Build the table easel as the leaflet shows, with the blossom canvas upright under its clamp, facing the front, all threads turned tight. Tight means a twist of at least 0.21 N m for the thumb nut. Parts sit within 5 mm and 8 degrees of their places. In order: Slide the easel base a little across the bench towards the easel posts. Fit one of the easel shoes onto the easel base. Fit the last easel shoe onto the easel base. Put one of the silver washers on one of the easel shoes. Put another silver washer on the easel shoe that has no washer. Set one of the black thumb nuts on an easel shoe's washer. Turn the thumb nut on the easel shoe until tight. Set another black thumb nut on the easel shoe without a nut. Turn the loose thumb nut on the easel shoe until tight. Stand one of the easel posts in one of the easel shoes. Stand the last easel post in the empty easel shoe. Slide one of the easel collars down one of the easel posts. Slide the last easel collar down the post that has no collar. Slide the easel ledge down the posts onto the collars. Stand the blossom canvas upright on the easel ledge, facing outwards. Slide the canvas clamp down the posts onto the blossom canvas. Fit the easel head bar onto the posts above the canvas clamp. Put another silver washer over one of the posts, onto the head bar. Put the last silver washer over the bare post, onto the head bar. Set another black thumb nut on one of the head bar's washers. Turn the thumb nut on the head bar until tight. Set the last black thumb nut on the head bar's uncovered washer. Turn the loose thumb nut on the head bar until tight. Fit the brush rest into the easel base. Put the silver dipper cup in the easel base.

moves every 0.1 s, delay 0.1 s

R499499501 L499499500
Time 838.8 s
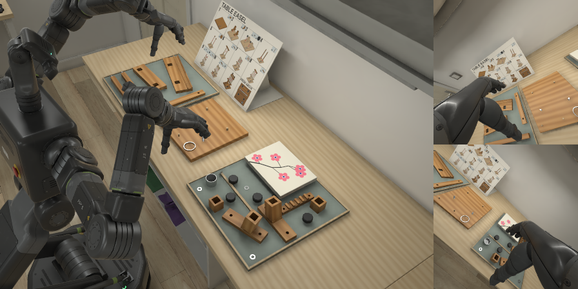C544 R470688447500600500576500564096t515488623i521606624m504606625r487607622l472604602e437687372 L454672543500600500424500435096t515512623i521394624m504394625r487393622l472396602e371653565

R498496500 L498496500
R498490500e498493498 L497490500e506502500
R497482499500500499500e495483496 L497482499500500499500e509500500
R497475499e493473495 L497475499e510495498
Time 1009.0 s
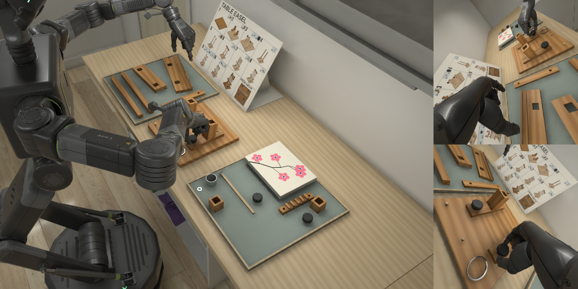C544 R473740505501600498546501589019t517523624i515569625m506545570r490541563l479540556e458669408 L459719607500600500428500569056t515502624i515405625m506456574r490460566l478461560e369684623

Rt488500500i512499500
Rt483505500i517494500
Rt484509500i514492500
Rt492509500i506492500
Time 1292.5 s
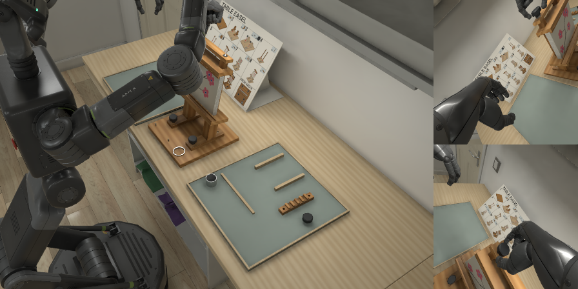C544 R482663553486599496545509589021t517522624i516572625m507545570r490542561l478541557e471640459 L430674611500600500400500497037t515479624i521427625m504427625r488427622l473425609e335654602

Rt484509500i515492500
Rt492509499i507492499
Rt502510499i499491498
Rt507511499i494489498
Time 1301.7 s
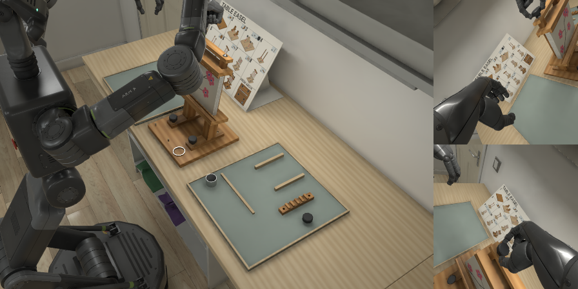C544 R483663553486599496545510589015t513526624i518567625m507545570r490542561l478541557e471640459 L430674611500600500400500498037t515479624i521427625m504427625r488427622l473425609e335654602

Rt503497500i498504500
Rt502496500i499504500
Rt496497500i504503500
Rt488500500i511499500
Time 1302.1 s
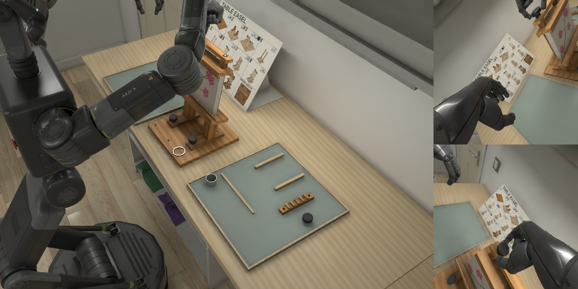C544 R482663553486599496545509589019t517524624i515571625m507545570r490542561l478541557e471640459 L430674611500600500400500497037t515479624i521427625m504427625r488427622l473425609e335654602

Rt482505500i516495500
Rt484509500i515492500
Rt492509500i507492500
Rt502510500i499491499
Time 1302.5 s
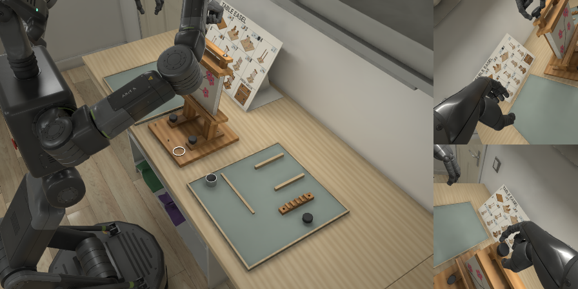C544 R482663553487599496545509589015t500526624i531567625m507545570r490542561l478541557e471640459 L430674611500600500400500497037t515479624i521427625m504427625r488427622l473425609e335654602

Rt508511499i494489498
Rt509507500i494492498
hold
Rt509505499i494494497
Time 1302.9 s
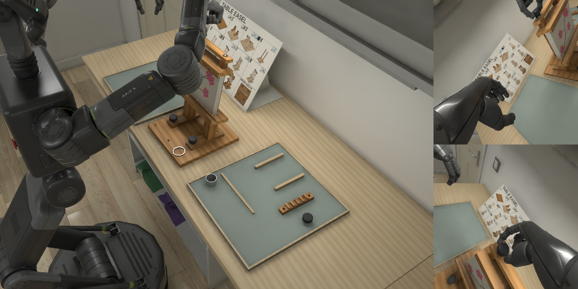C544 R482663553486599496545509589004t500534624i531561625m507545570r490542561l478541557e471640459 L430674611500600500400500497037t515479624i521427625m504427625r488427622l473425609e335654602

Rt510505498i493494497
Rt511505498i492494497
Rt512506498i492494497
Rt513507498i493493497
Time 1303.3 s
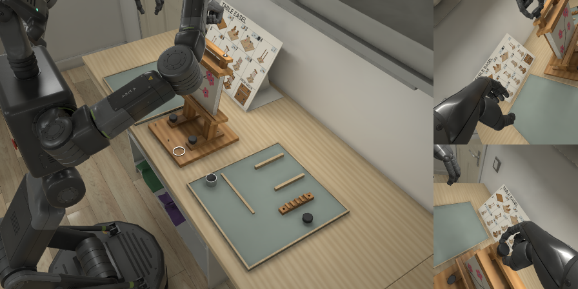C544 R482663553486599496545510589010t504530624i526564625m507545570r490542561l478541557e471640459 L430674611500600500400500497037t515479624i521427625m504427625r488427622l473425609e335654602

Rt512509498i493492498
Rt510510498i495491498
Rt506500500i496500500
Rt503498500i498502500
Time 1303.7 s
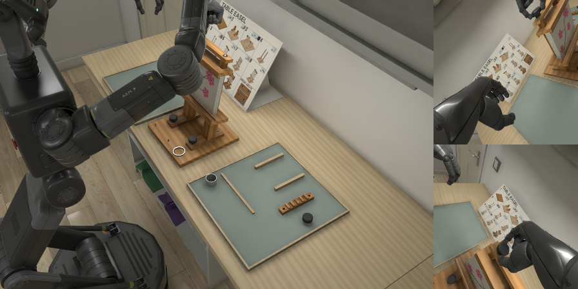C544 R483663553486599496545510589015t514527625i516568625m507545570r490542561l478541557e471640459 L430674611500600500400500498037t515479624i521427625m504427625r488427622l473425609e335654602

Rt502496499i499504499
R499499498t499497499i501503499
Rt491499500i508501500
Rt484503500i515497500
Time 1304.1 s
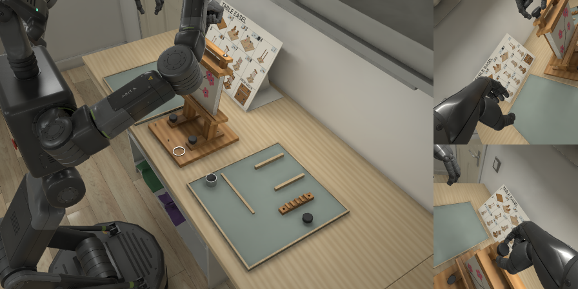C544 R482663553486599496545509589020t517523624i515571625m507545570r490542561l478541557e471640459 L430674611500600500400500497037t515479624i521427625m504427625r488427622l473425609e335654602

Rt483508500i517492500
Rt489509500i511491500
Rt498509500i502491499
Rt505510499i495490498
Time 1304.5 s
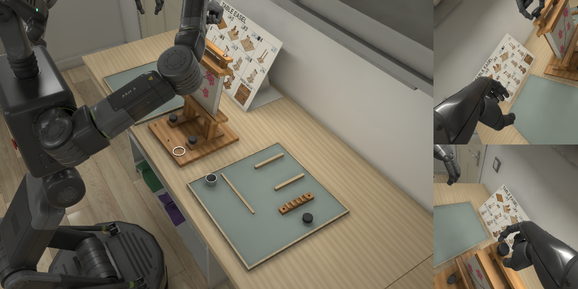C544 R482663553487599496545509589011t498529624i534565625m507545570r490542561l478541557e471640459 L430674611500600500400500497037t515479624i521427625m504427625r488427622l473425609e335654602

Rt508510499i493490498
Rt509506500i495493498
Rt509505500i494494498
R500499498t510505499
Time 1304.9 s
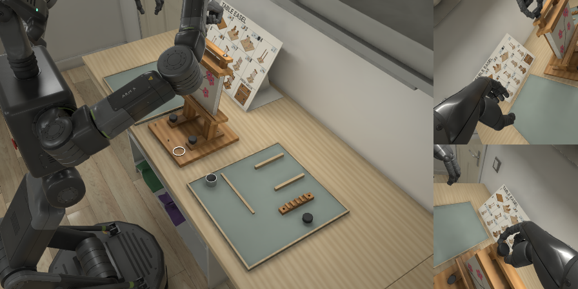C544 R482663553486599496545509589004t499534624i531560625m507545570r490542561l478541557e471640459 L430674611500600500400500497037t515479624i521427625m504427625r488427622l473425609e335654602

Rt511505498i492495497
Rt512505498i492494497
Rt513506498i492494497
Rt512508498i492492498
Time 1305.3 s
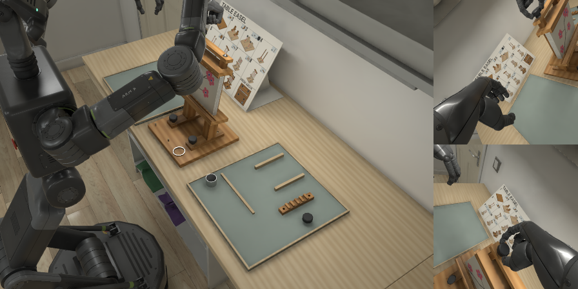C544 R482663553486599496545509589011t505529624i525565625m507545570r490542561l478541557e471640459 L430674611500600500400500497037t515479624i521427625m504427625r488427622l473425609e335654602

Rt511510498i494491498
Rt509510497
Rt504499500i498501500
Rt502496499i498504499
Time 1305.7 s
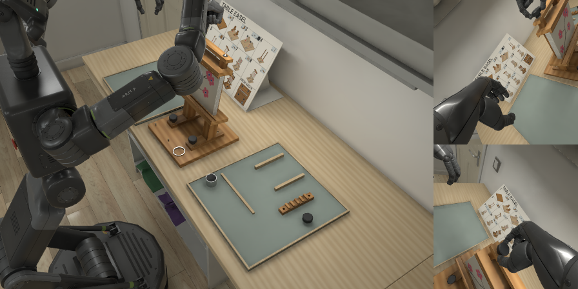C544 R483663553486599496545509589015t516526624i516568626m507545570r490542561l478541557e471640459 L430674611500600500400500498037t515479624i521427625m504427625r488427622l473425609e335654602

Rt500496500
Rt495497500i505503500
Rt487501500i513499500
Rt482506500i517494500
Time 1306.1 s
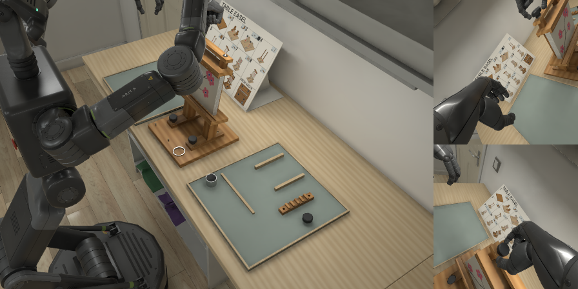C544 R482663553486599496545509589021t516522624i516572625m507545570r490542561l478541557e471640459 L430674611500600500400500497037t515479624i521427625m504427625r488427622l473425609e335654602

Rt485509500i514492500
Rt494510500i506491500
Rt503511500i498490499
Rt508511499i493489497
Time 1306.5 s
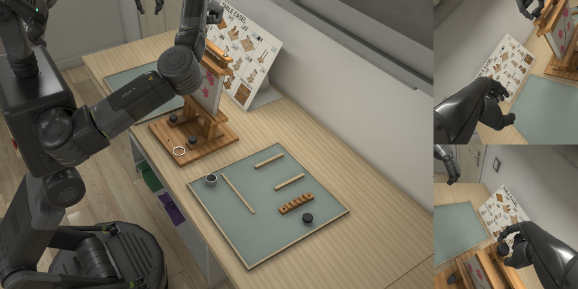C544 R482663553487599496545509589009t497530624i534564625m507545570r490542561l478541557e471640459 L430674611500600500400500497037t515479624i521427625m504427625r488427622l473425609e335654602

Rt509506500i494492498
Ri494493498
Rt510504500i494494498
Rt511505498i493494497
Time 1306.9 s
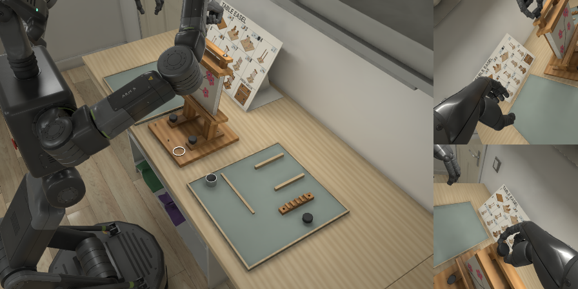C544 R482663553487599496545509589005t500533624i531561625m507545570r490542561l478541557e471640459 L430674611500600500400500497037t515479624i521427625m504427625r488427622l473425609e335654602

Rt512505498i492494497
Rt513506498i492494497
Rt512507498i492493497
Rt511509497i493492497
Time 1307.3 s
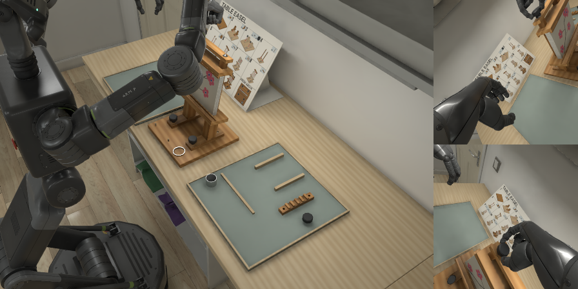C544 R482663553486599496545510589012t507528624i523565625m507545570r490542561l478541557e471640459 L430674611500600500400500497037t515479624i521427625m504427625r488427622l473425609e335654602

Rt510510497
Rt506500500i497500500
Rt503497500i498503500
Rt502496500i499504500
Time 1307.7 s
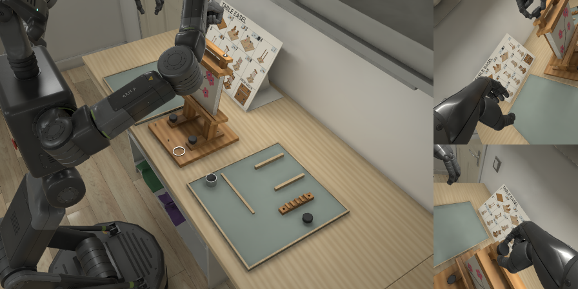C544 R483663553486599496545510589016t516526624i515568625m507545570r490542561l478541557e471640459 L430674611500600500400500498037t515479624i521427625m504427625r488427622l473425609e335654602

Rt497497500i502503500
Rt490500500i510500500
Rt483505500i516496500
Rt483508500i516492500
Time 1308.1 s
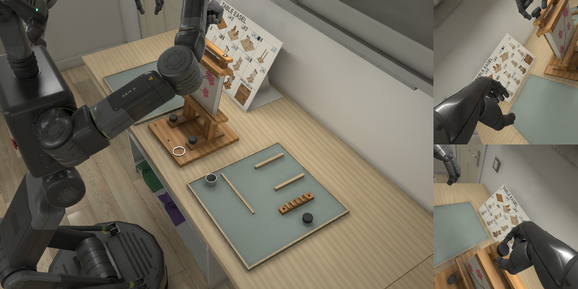C544 R482663553487599496545509589021t513522624i518571625m507545570r490542561l478541557e471640459 L430674611500600500400500497037t515479624i521427625m504427625r488427622l473425609e335654602

Rt490509499i509492499
Rt500510500i500491499
Rt507511499i495490498
Rt508510499i493490498
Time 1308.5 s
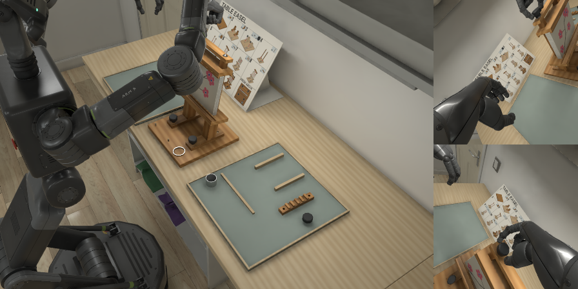C544 R482663553486599496545509589006t498532624i533562625m507545570r490542561l478541557e471640459 L430674611500600500400500497037t515479624i521427625m504427625r488427622l473425609e335654602

Rt509505500i495493498
Rt509504500i494494498
Rt510504499i493494497
Rt511505498i492494497
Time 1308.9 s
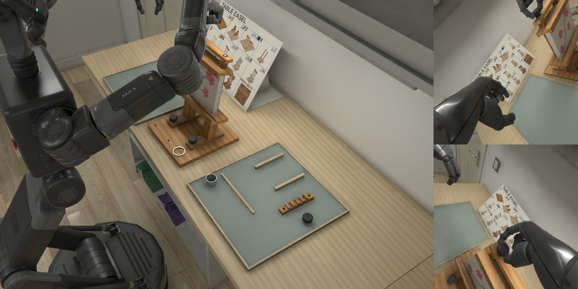C544 R482663553487599496545509589006t501533624i530562625m507545570r490542561l478541557e471640459 L430674611500600500400500497037t515479624i521427625m504427625r488427622l473425609e335654602

Rt512506498i492494497
Rt513507498i493493497
Rt512508498i493492498
Rt511510497i494491497
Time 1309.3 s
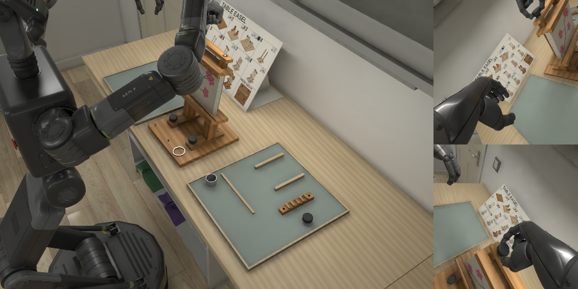C544 R482663553486599496545510589012t507528624i523566625m507545570r490542561l478541557e471640459 L430674611500600500400500497037t515479624i521427625m504427625r488427622l473425609e335654602

hold
Rt504498500i498502500
Rt502496500i499505500
Rt500496500i501504500
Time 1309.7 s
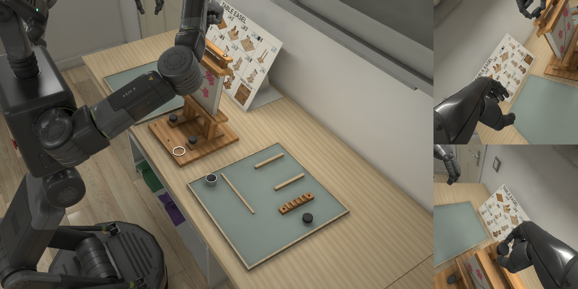C544 R483663553486599496545510589016t516526624i515568625m507545570r490542561l478541557e471640459 L430674611500600500400500498037t515479624i521427625m504427625r488427622l473425609e335654602

Rt493498500i507502500
Rt485502500i514497500
R500500498t482507500i517493500
Rt487509500i512491500
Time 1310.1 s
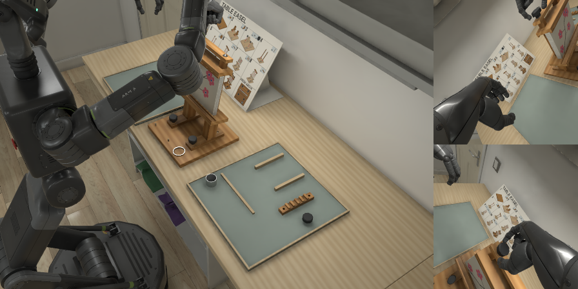C544 R482663553487599496545509589020t509523624i522571625m507545570r490542561l478541557e471640459 L430674611500600500400500497037t515479624i521427625m504427625r488427622l473425609e335654602

Rt496510499i503491499
Rt505511499i496490498
Rt508510499i493490498
Rt509506500i495493498
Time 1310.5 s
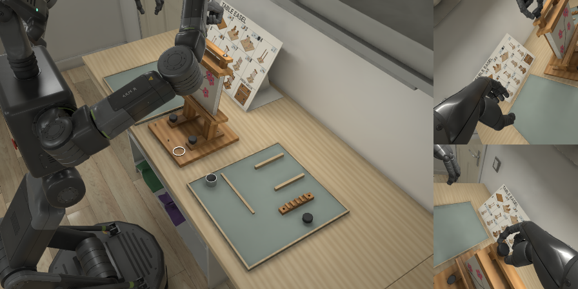C544 R483664553487599496545509589004t499534624i532561625m507545570r490542561l478541557e471640459 L430674611500600500400500497037t515479624i521427625m504427625r488427622l473425609e335654602

Rt509505500i495494498
Rt510504499i494494497
Rt511504499i493494498
Rt512505498i492494497
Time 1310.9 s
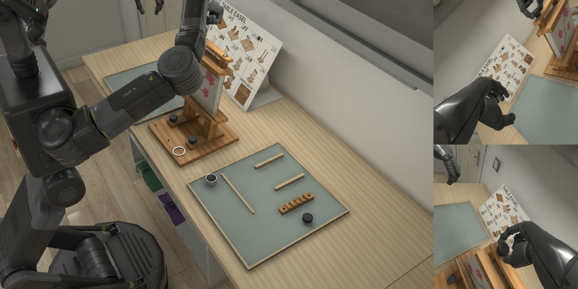C544 R483663553486599496545509589006t501532624i530562625m507545570r490542561l478541557e471640459 L430674611500600500400500497037t515479624i521427625m504427625r488427622l473425609e335654602

Rt513506498i492494497
Rt512508498i492493497
Rt511509498i493492498
Rt510510498
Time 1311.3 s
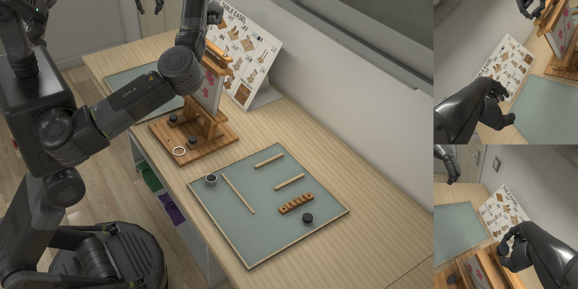C544 R483664553486599496545510589014t510527624i520567625m507545570r490542561l478541557e471640459 L430674611500600500400500497037t515479624i521427625m504427625r488427622l473425609e335654602

Rt505499500i497500500
Rt503496500i499503500
Rt501496499i499504499
Rt496497499i504503499
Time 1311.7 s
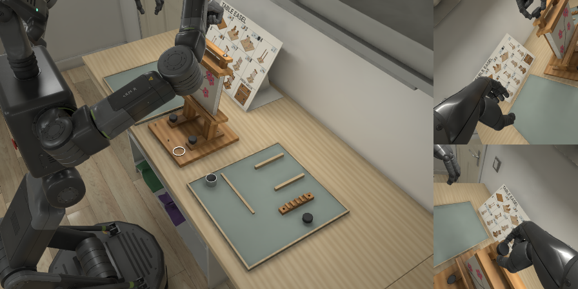C544 R483664553486599496545510589017t516525625i515569626m507545570r490542561l478541557e471640459 L430674611500600500400500498037t515479624i521427625m504427625r488427622l473425609e335654602

Rt488500500i511500500
Rt483505500i517495500
Rt484509500i515492500
Rt492510500i507491500
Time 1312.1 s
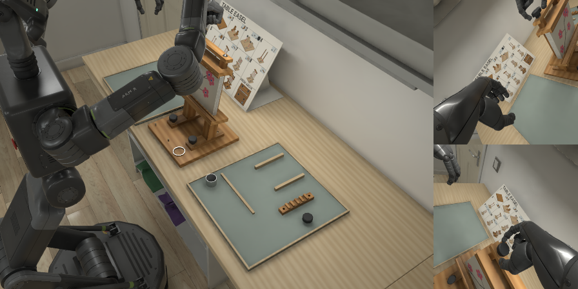C544 R482663553487599496545509589019t506523624i526570625m507545570r490542561l478541557e471640459 L430674611500600500400500497037t515479624i521427625m504427625r488427622l473425609e335654602

Rt501510500i499490499
Rt508511499i494489498
Rt509507500i494492498
Rt509505500
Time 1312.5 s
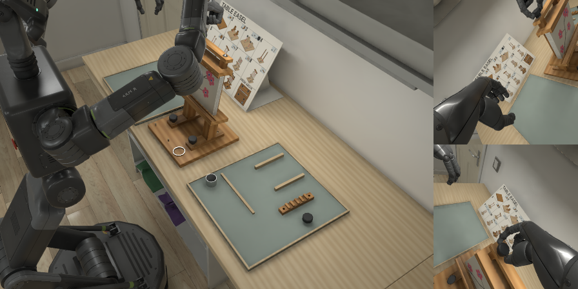C544 R483664553487599496545509589004t499534624i532560625m507545570r490542561l478541557e471640459 L430674611500600500400500497037t515479624i521427625m504427625r488427622l473425609e335654602

Rt509504500i494494498
Rt510505499i493494498
Rt511505498i492495497
Rt512506498i492494497
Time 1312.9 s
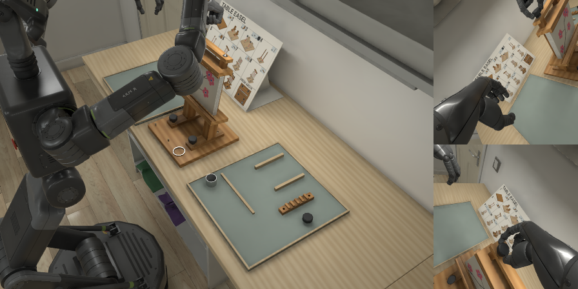C544 R483663553486599496545509589008t502531625i528563626m507545570r490542561l478541557e471640459 L430674611500600500400500497037t515479624i521427625m504427625r488427622l473425609e335654602

Rt513507498i492493497
Rt512508497i493492497
Rt511510497i495491497
Rt506500500i496500500
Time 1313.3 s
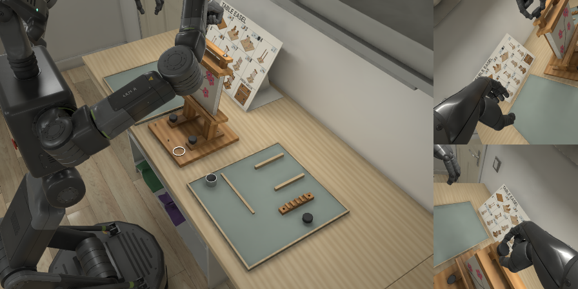C544 R483664553486599496545510589015t511526624i518567625m507545570r490542561l478541557e471640459 L430674611500600500400500497037t515479624i521427625m504427625r488427622l473425609e335654602

Rt503498500i498503500
Rt502496500i499504500
Rt499497500i502503500
Rt491499500i508501500
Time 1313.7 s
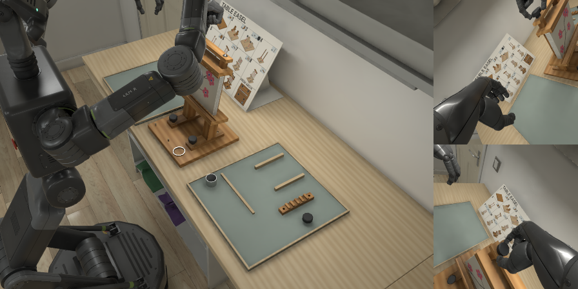C544 R482664553486599496545509589019t517524624i515570625m507545570r490542561l478541557e471640459 L430674611500600500400500497037t515479624i521427625m504427625r488427622l473425609e335654602

Rt484504500i515497500
Rt482508500i516493500
Rt489509499i511492499
Rt498509499i502491499
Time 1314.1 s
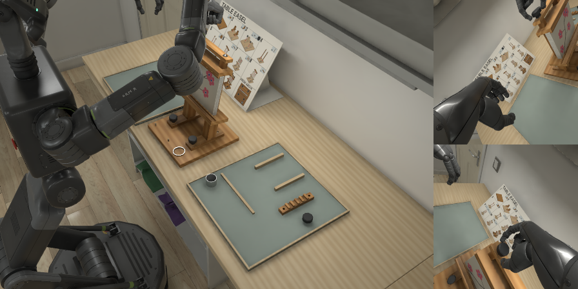C544 R483663553487599496545509589016t501526625i530568625m507545570r490542561l478541557e471640459 L430674611500600500400500497037t515479624i521427625m504427625r488427622l473425609e335654602

Rt506510499i495490498
Rt508510499i493490498
Rt509506500i495493498
Rt509505500i495494498
